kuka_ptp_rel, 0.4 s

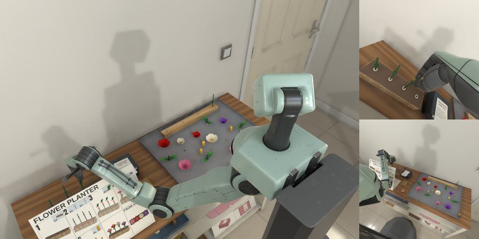R joints -40 41 91 -20 -97 25, 646 409 179, 3 1 -100, 99 11 4, 0, tips 20 46 149, 22 67 150, 8 52 83, -13 49 73. Torso joints 595. Base. Camera -240 498 1215, 60 -43 -67, -59 -81 -1

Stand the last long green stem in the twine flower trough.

PTP_REL {A1 0.01, A2 -0.40, A3 -0.16, A4 0.03, A5 0.52, A6 0.19}
